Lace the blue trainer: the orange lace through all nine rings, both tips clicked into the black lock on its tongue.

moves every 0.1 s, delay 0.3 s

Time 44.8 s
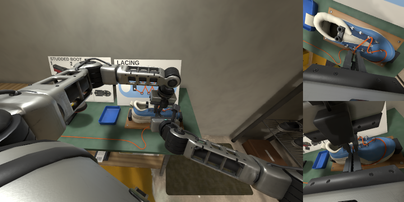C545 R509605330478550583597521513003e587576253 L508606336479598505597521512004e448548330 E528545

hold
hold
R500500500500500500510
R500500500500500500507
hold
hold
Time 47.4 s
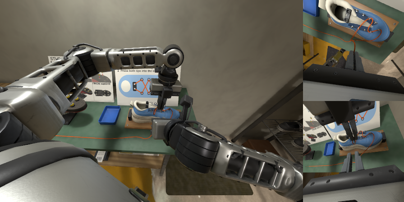C545 R509582312479567572597520510010e587571258 L511585330489598486599512510003e445537331 E528545

R492513541493500501500e484490514 L505517545493501494500
R493519538493500500500 L505524536494501496500
R494524533494500500500 L504529526495501498500
R495526530495500500500 L503532518496501499500
R497526526497500500500 L500533512496500501500
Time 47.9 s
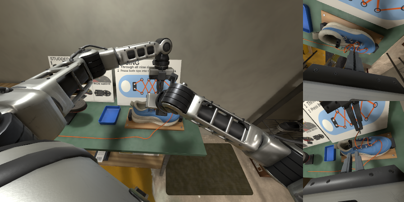C545 R504586333478577560597522506010e577565266 L512591355499596472600503507003e452540331 E528545

R498525524498500501500 L495534507495498504500
R499522519498500501500 L488529502494498507500
R500516513 L480522498495499510500
R500509508 L475513495496501511500
R500505505 L473506494497502510500
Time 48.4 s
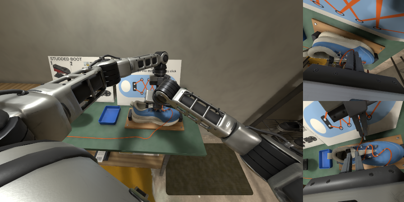C545 R502599346478581554597524505010e568566269 L510608361495593463599508508003e464547329 E528545

R500503502 L479502496498502507500
L490501498e496497501
L498500499500501502500
R501500500
hold
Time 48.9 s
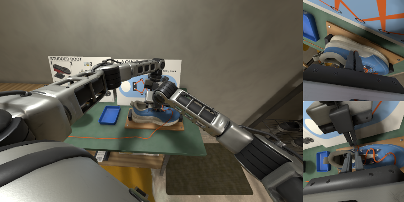C545 R502602349478581555597524505010e566566269 L500612359482589458597522505004e463549329 E529545

R500501502 L500499498
R499502506 L501496494
R498504507 L501493491
R498505506 L502492490
R499505504 L501493492
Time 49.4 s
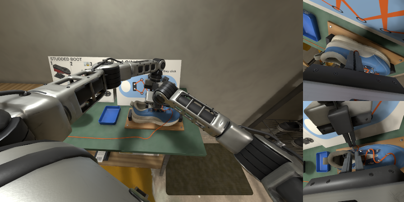C545 R502603350478581555597524505010e566566269 L500611358480589459597524505003e462548330 E528545

L501497496
hold
hold
R499502500500500500490
hold
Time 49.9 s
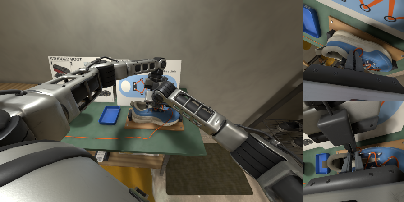C545 R502604352478581555597524505010e564566270 L500609355480589459597524505003e458547330 E528545

hold
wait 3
L500500499500500500510
L500500499500500500506
L499500499499500500500
L499500499
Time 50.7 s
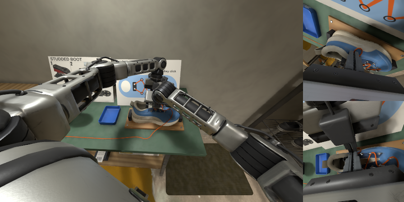C545 R502604352478580555597523505003e564566270 L500609355481589459597523505004e458547330 E528545

R500501498 L499497499
R500499494 L499492500
R501497491 L500487499
R502496490500500499500 L501486498
R502494490 L501488494499500499500
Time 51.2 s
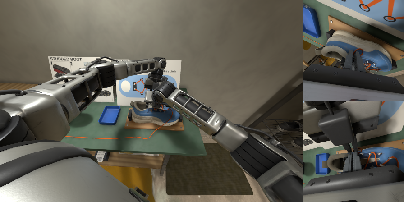C545 R502604351478580555597523505003e565566269 L500608355481589459597523505009e458547330 E528545

R502492489501501499500 L502489489
R503488481503502499500 L504491477497500498504
R504483468506502497500e520504492 L507493461495500497500
R504483466507502497500e520503492 L505495459494500497500
R503488476505502498500 L503496470496500498500
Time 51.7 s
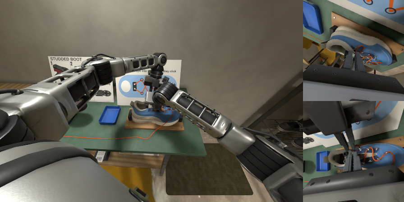C545 R503600346479580557597522504003e569567268 L501601351482589458597522504009e454545331 E528545

R502494488 L502498485
R501498496 L501499495
hold
L500500500499500499500
L500500500499500499487
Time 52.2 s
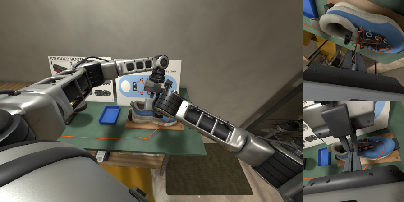C545 R505594334484576563598519503003e576568265 L503599337485587452598519503013e447547330 E528545

hold
hold
hold
hold
hold
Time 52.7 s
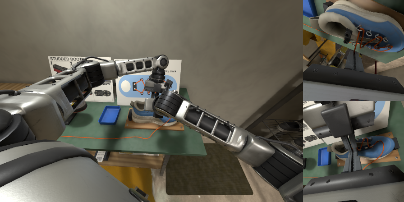C545 R504594334483576563598519503003e575568265 L503599337486586451598518503004e447547330 E528545

R501500500500500500510
R501500500500500500509
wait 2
R501498494501498500500 L500500500501500500500
R503495483502494500500 L500500501503500500500
R508495476504486500500 L500499502506501500500e496493501
